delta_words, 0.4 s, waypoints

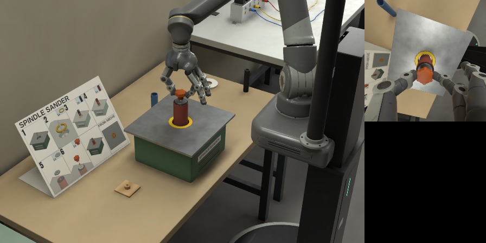R -3 1107 1853, 0 100 2, 95 0 -32, 31, tips 0 -30 175, 30 94 176, 0 25 178, -30 95 176. Base. Camera 2119, 0 56 83, 100 0 0

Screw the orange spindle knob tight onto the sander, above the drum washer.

R down 4 away 1 tipaway 0 close 15t500517495i500500500m500475490r500500500 B500500500
